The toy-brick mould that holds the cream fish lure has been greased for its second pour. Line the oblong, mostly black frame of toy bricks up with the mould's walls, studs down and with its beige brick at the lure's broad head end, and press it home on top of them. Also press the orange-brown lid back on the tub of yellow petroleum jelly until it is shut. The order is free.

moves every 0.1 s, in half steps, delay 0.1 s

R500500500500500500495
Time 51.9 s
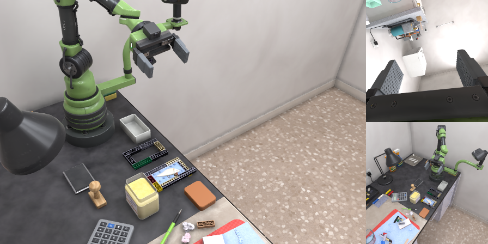C540 R494605432558532425581492558094

R495514496508506499500
R486538491523516498500
R475566487541530495500
R464588483553544492500
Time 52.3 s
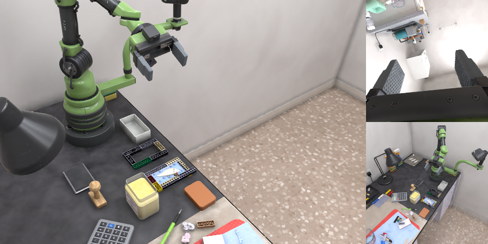C540 R493608431554537424583487554089

R456604487562554491500
R450610495566562490500
R445612504567566488500
R446610512567570488500
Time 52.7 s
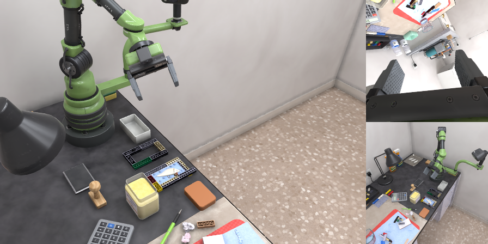C540 R485627429532563429594468513089

R445606519564572488500
R449600527560576490500
R449592536557578490500
R453586541555580491500
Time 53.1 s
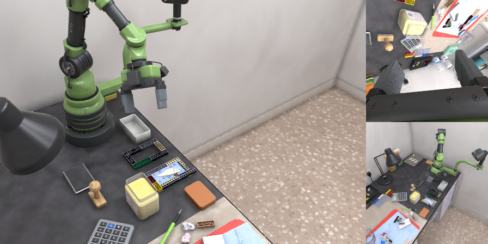C540 R477642432513582444588465469089

R456578547555582491500
R461574551552582491500
R467566553548584493500
R472560555546586494500
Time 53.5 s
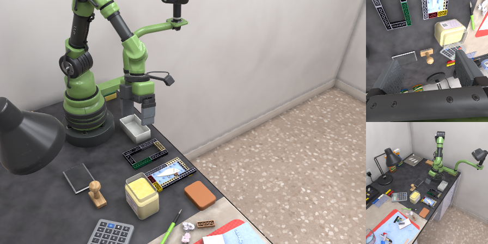C540 R470655439497595469562477425089

R480554556544588495500
R485550555542588496500
R492544553540588499500
R496540551538590501500
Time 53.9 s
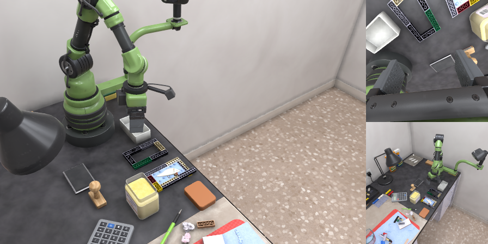C540 R466664448491600496517498401089

R503536549536590501500
R507532545534592503500
R511530540533592504500
R515528536532592506500
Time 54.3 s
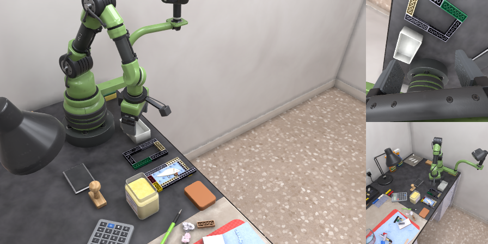C540 R467670456494598520466517407089

R518526528530592507500
R521524522528592507500
R523524516526592509500
R525524510525594510500
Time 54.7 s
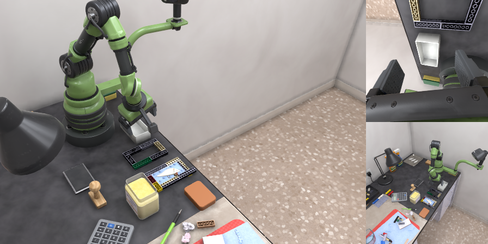C540 R470674461506593537425528441089

R524526502525594513500
R524526496524594515500
R520528491523592516500
R520528485523592516500
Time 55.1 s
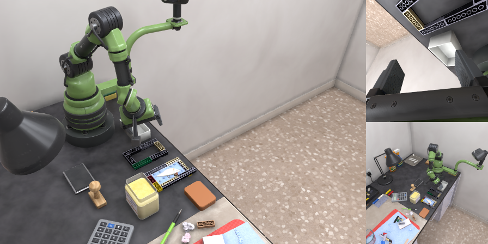C540 R474679461521588543404527492089

R517530480522592518500
R513532475520592519500
R507532472519588518500
R503532471516582518500
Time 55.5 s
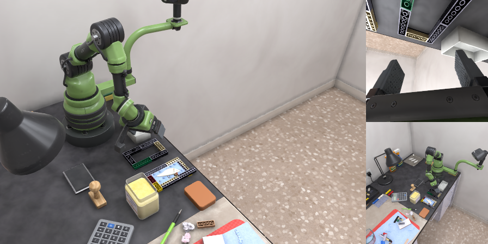C540 R476684458533586539411514544089

R499530473514572517500
R496526476511562515500
R495520481508546512500
hold
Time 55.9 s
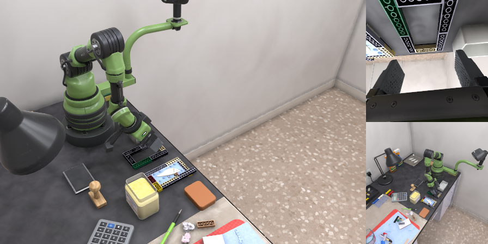C540 R476688454540586531435502576089

hold
R498502499500504500500
R500500500
hold
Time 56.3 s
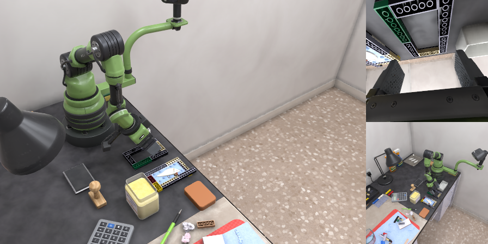C540 R476689453540587529441500581089

hold
R499518502
R499536502
R499548502
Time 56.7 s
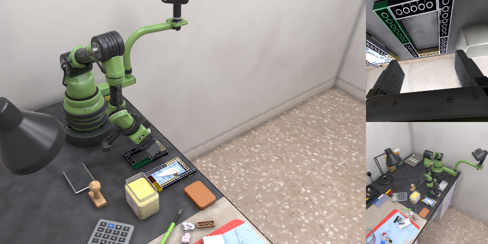C540 R476691453541587529441500581089

R499546502
R497538500
R499530502
R500520500
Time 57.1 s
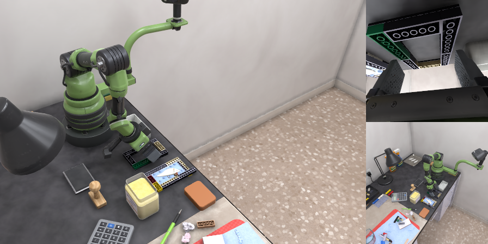C540 R476698453541586529441500581089

R500510500
hold
R500500500500500500460
R500500500500500500460
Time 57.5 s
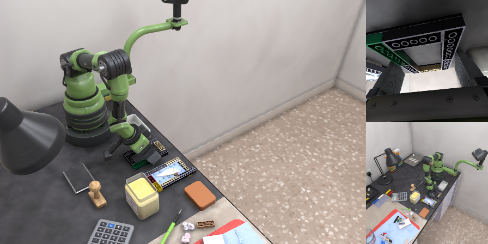C540 R476700453541587529441500581087

R500500500500500500460
R500500500500500500490
R500500500500500500490
R500500500500500500490
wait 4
R505470494
R513444485
R535438458
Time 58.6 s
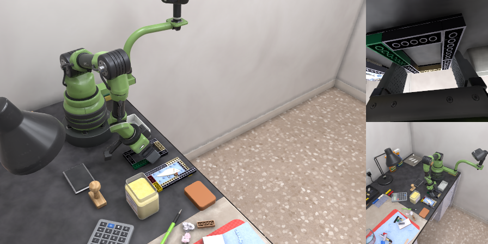C540 R476699453541587529441500581079

R558452434
R573472415
R575486409500500500500
R569498417
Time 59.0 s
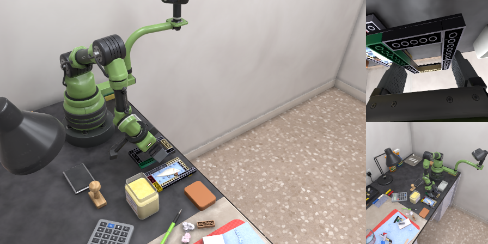C540 R483690445541586530441500581079

R559506429
R542516449
R527522468
R514520483
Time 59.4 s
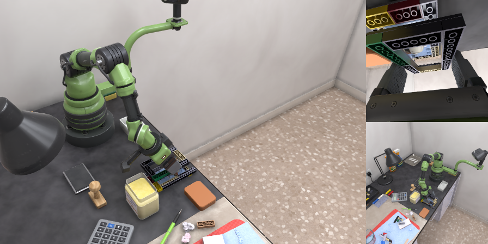C540 R494691433540586530441500581079

hold
hold
hold
hold
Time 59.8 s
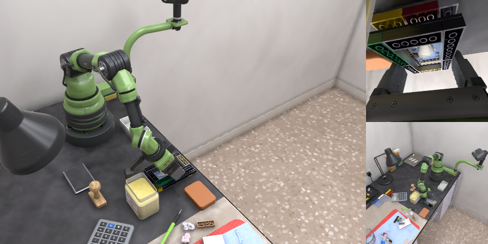C540 R495693430541586530441500581079

R502504501
R502508501499500502500
R502512501
R500512500
R500512500
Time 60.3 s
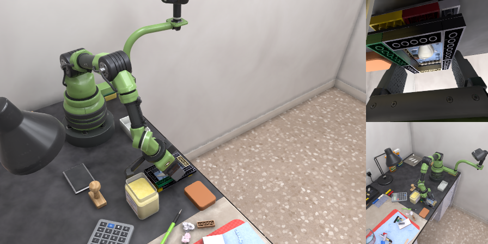C540 R495695431540587529441500581079

R500512500
R500514500
R499514502
R499518502
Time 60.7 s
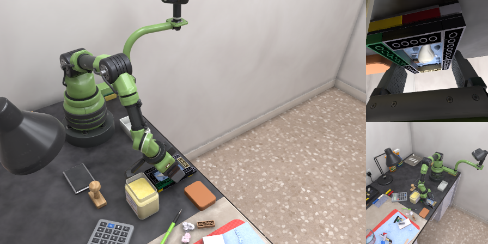C540 R496696431540587529441500581079

R499520502
R499522502
R499524502
R499526502
R500500500500500500500
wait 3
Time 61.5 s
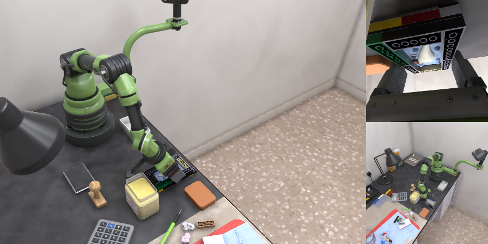C540 R495696430541587529441500581079

hold
hold
R499498502500500500510
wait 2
R500500500
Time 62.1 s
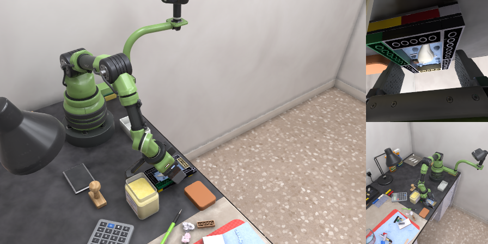C540 R495696431541587529441500581089

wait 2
R501478498499496502500
R503458497496490505500
R506452492491476511500
R512464486486462517500
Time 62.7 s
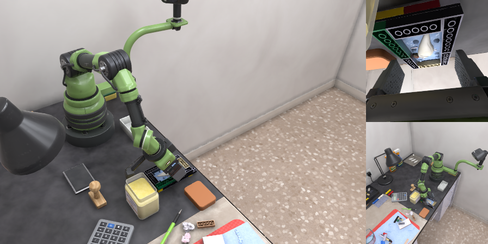C540 R496692430538587530439500579089

R519478477476448522500
R524486468470436524484
R528492463464428525500
R532496459461424522500
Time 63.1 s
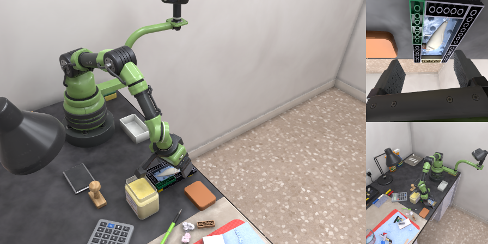C540 R499688427519594527418501557075

R534498456458422517500
R538500454456422513500
R540500455454422509500
R543502455453422503500
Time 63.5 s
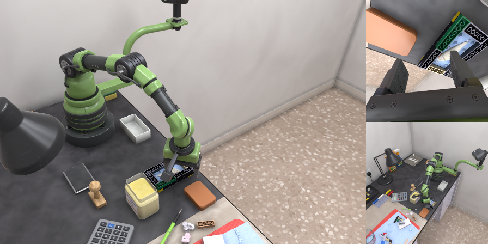C540 R504688420502600508401500517073

R544504456453422497500
R544504456455422491500
R543506461459428490500
R539506465465436486500
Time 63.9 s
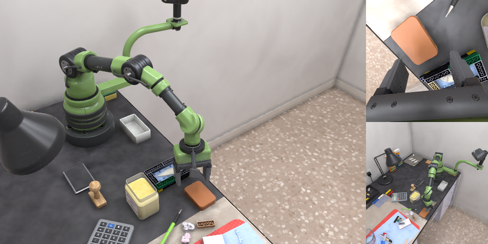C540 R511688413505598483404500473073

R536510473470446486500
R528510479476454488500
R519508487484470492500
R509504492
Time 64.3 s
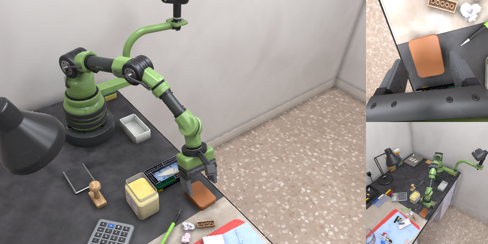C540 R517690408519594471417500445073

hold
hold
hold
R500518500501500498500
R500536500
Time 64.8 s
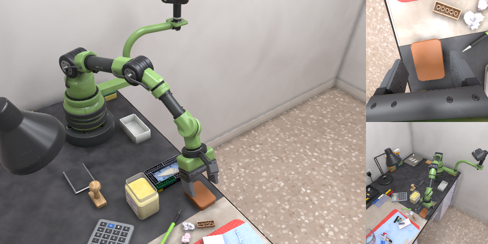C540 R518690407522593469419499441073

R500546500
R500544500
R500538500
R500530500
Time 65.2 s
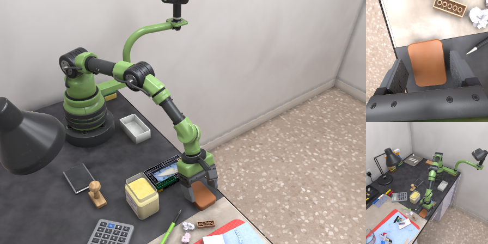C540 R518696407522593470419500441073

R500518500
hold
hold
R500502500500500500460
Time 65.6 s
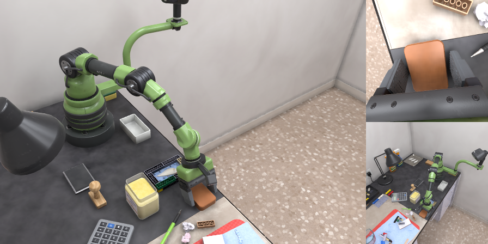C540 R518700407522593470419500441073

R500502500500500500460
R500500500500500500460
R500500500500500500490
R500500500500500500490
R500500500500500500490
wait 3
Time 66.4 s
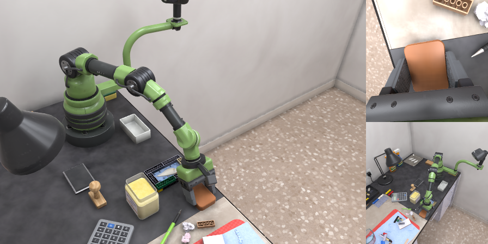C540 R518700407522593470419500441060

hold
R500472500
R496440499501500498500
R480410496503500500500
R458396491504500498500
R428408484506500499500
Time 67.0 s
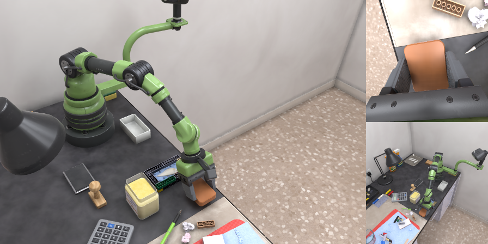C540 R517693407523593470419501441060

R403428479
R383452475506502499500
R376466475
R380476476504502501500
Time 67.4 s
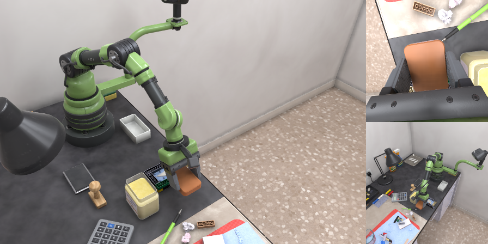C540 R503680404524593473419503441060

R389480478504502501500
R404484480
R418490483503500500500
R438500487
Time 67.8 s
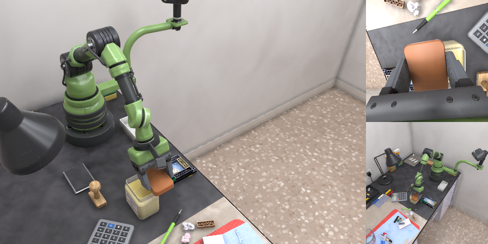C540 R483676400524594475419505442060

R456508490
R474510494
hold
hold
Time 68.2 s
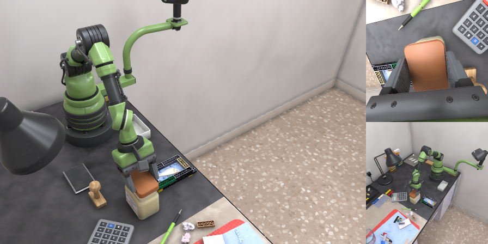C540 R476676399524594476419506442060

hold
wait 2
R502504501
R502508501
R502510501
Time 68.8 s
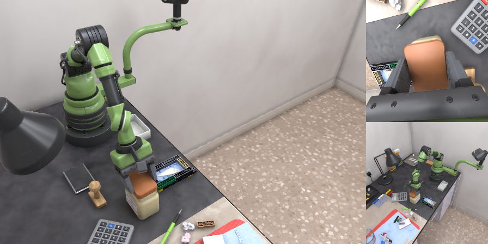C540 R476677399524594476419506442060

R502512501
hold
R500506503
R499506504492502504500
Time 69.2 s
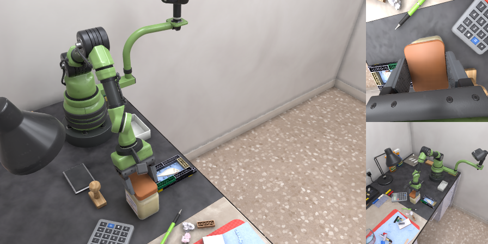C540 R476679399524594476419506442060

R500508503486500504500
R500512503
R502516501
R500516500
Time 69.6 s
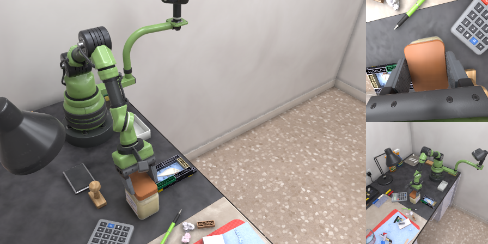C540 R476680399522593471418501442060

R501514498
R500512500
R500512500
R500512500
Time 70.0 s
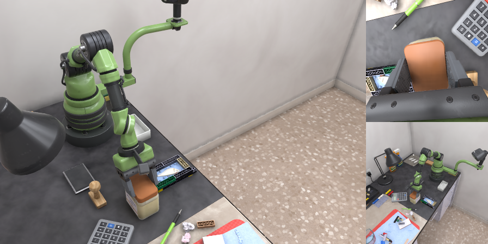C540 R476682399522593470419501442060

R500516500
R500518500
R500500500
hold
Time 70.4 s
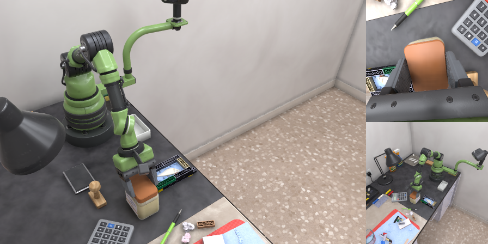C540 R476682399522593470419501442060

hold
hold
hold
hold
R502500501500500500513
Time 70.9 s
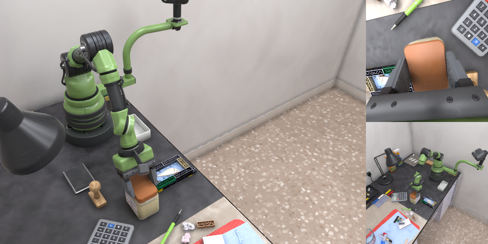C540 R476682399522593470419501442060

hold
hold
hold
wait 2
R501474498
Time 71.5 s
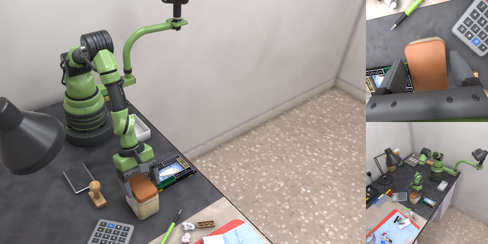C540 R476682400522593470419501442073

R501446498
R501418498
R500404500500500500521
R500408500
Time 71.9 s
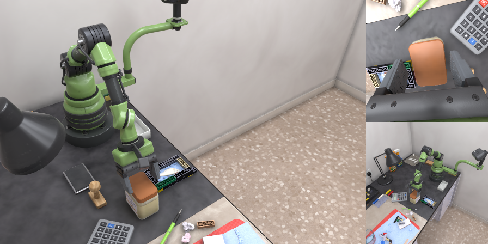C540 R477676400522593470419501442073

R500422500
R500450500
R500474500
hold
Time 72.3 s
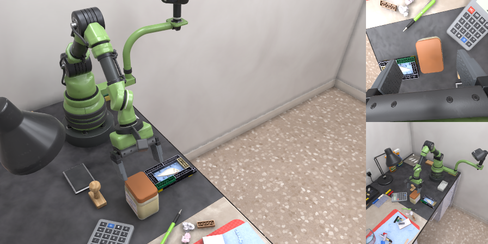C540 R477662400522593470419501442094

hold
hold
hold
hold
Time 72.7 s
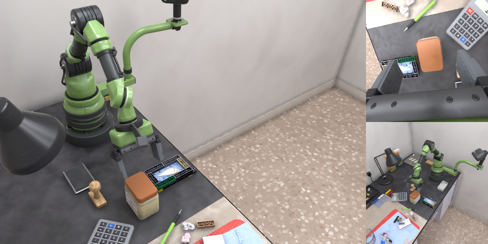C540 R477661400522593470419501442094

hold
hold
hold
hold
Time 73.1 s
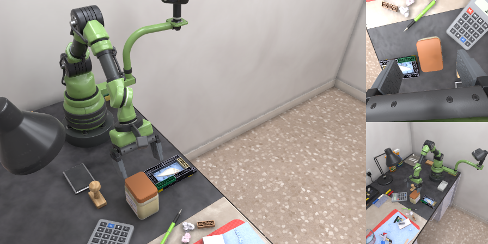C540 R477661400522593470419501442094

hold
hold
hold
hold
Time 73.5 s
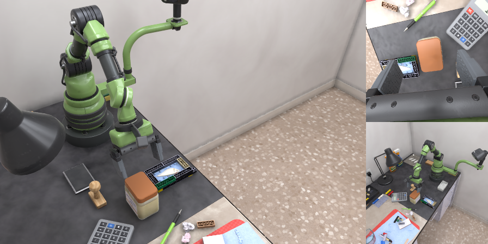C540 R477661400522593470419501442094

done
